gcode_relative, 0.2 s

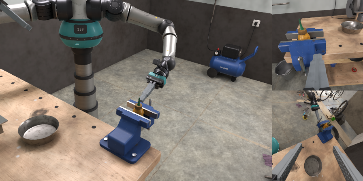R 405 -179 399, 20 74 -64, 92 7 38, 80. L 491 253 113, 63 -65 -42, -71 -70 2, 0. Camera 1312 51 647, -84 18 -50, 18 98 6

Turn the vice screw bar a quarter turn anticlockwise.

T2 G91 G1 X7.5 Y7.4 Z1.9
